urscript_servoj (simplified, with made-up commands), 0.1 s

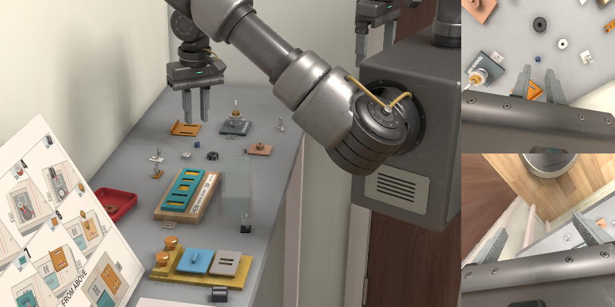R joints 164 26 -114 142 -40 48 -146, 273 -160 1051, 0 0 -100, 0 100 0, 110. L joints 125 9 -121 93 -64 33 141, 543 109 932, 0 0 -100, 50 87 0, 25. Torso joints 585. Base. Camera -438 1256 1562, 55 -71 -43, -79 -61 -1
right: servoj([2.8561, 0.4614, -1.9870, 2.4732, -0.7057, 0.8461, -2.5532])
right: rq_move(0)
left: servoj([2.1811, 0.1648, -2.1127, 1.6171, -1.1186, 0.5809, 2.4693])
left: rq_move(197)
set_torso([0.585])
set_base([0.000, 0.000, 0.0000])

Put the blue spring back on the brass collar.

right: servoj([2.8556, 0.4608, -1.9876, 2.4721, -0.7062, 0.8462, -2.5544])
left: servoj([2.1555, 0.1669, -2.1138, 1.6244, -1.1102, 0.5527, 2.4771])
set_base([0.000, 0.000, 0.0001])
